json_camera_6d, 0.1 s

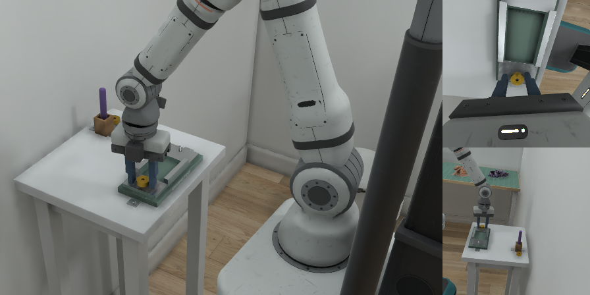R -167 68 1229, -5 82 57, 97 18 -18, 36. Base. Camera 803, 5 -82 -57
{"arm": {"position": [-0.167, 0.068, 1.229], "rotation": [0.255, -0.541, 0.802, 0.966, 0.185, -0.183], "gripper": 0.036}, "base": [0.000, 0.000, 0.000]}

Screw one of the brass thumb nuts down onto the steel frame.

{"arm": {"position": [-0.167, 0.067, 1.228], "rotation": [-0.229, -0.566, 0.792, 0.972, -0.084, 0.221], "gripper": 0.036}, "base": [0.000, 0.000, 0.000]}
